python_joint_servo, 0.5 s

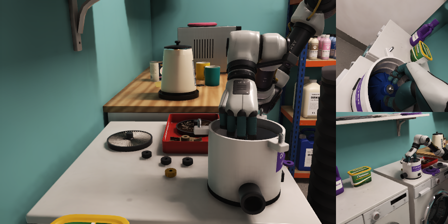R joints 15 26 118 30 -91 2, 480 -301 106, 0 0 -100, 98 20 0, 37, tips 14 21 124, 24 73 126, 6 73 125, -10 41 62, -22 40 55. Torso joints 375. Base. Camera 1071 -185 354, -86 -43 -28, -44 90 -3
arm.servo_j([0.263, 0.446, 2.056, 0.530, -1.594, 0.042])
arm.gripper.move(0.037)
arm.move_thumb(0.014, 0.021, 0.124)
arm.move_index(0.024, 0.073, 0.126)
arm.move_middle(0.006, 0.073, 0.125)
arm.move_ring(-0.010, 0.041, 0.062)
arm.move_little(-0.022, 0.040, 0.055)
torso.move(0.375)
base.move(0.000, 0.000, 0.000)

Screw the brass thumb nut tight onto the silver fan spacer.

arm.servo_j([0.268, 0.441, 2.052, 0.530, -1.607, 0.040])
arm.move_thumb(0.015, 0.021, 0.124)
arm.move_ring(-0.010, 0.041, 0.065)
arm.move_little(-0.022, 0.040, 0.057)
torso.move(0.406)
